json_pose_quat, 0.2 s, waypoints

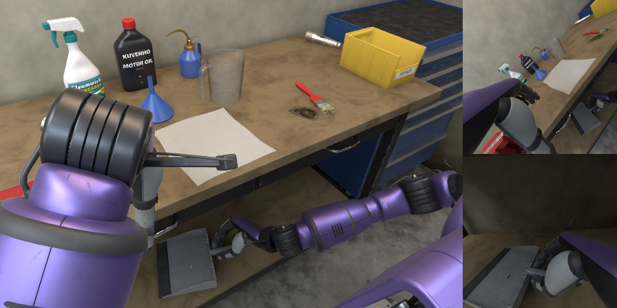R 773 255 78, 20 57 -80, 95 -32 2, 16, tips 27 62 216, 41 104 219, 10 104 218, -17 75 98, -39 73 89. L 568 544 745, 14 3 -99, -95 28 -13, 168, tips 26 19 216, 37 -182 218, 7 -183 219, -22 -184 213, -49 -181 180. Camera 105 634 1221, 65 -41 -64, -53 -85 1
{"right": {"position": [0.773, 0.255, 0.078], "rotation": [0.179, -0.768, -0.556, -0.261], "gripper": 0.016, "thumb": [0.027, 0.062, 0.216], "index": [0.041, 0.104, 0.219], "middle": [0.010, 0.104, 0.218], "ring": [-0.017, 0.075, 0.098], "little": [-0.039, 0.073, 0.089]}, "left": {"position": [0.568, 0.544, 0.745], "rotation": [0.066, -0.600, 0.797, -0.031], "gripper": 0.168, "thumb": [0.026, 0.019, 0.216], "index": [0.037, -0.182, 0.218], "middle": [0.007, -0.183, 0.219], "ring": [-0.022, -0.184, 0.213], "little": [-0.049, -0.181, 0.180]}}

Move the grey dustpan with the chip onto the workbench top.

{"right": {"position": [0.760, 0.246, 0.091], "rotation": [0.189, -0.758, -0.568, -0.260], "gripper": 0.001, "thumb": [0.030, 0.090, 0.206], "index": [0.039, 0.091, 0.214], "middle": [0.010, 0.092, 0.213], "ring": [-0.018, 0.075, 0.097], "little": [-0.038, 0.072, 0.089]}}
